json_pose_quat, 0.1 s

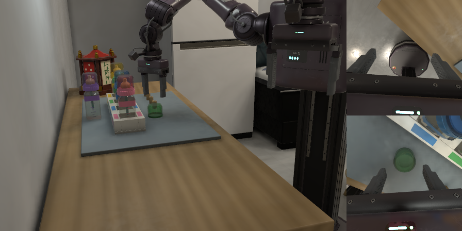R 313 -479 102, 0 0 -100, 1 -100 0, 72. L 501 104 230, 0 0 -100, 0 -100 0, 110. Base. Camera 1180 332 384, -73 -61 -30, -63 77 -3
{"right": {"position": [0.313, -0.479, 0.102], "rotation": [0.001, -1.000, -0.004, 0.001], "gripper": 0.072}, "left": {"position": [0.501, 0.104, 0.230], "rotation": [0.001, -1.000, 0.000, 0.001], "gripper": 0.110}, "base": [0.000, 0.000, 0.000]}

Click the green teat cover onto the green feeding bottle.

{"right": {"position": [0.314, -0.480, 0.087]}, "left": {"position": [0.501, 0.103, 0.230]}}
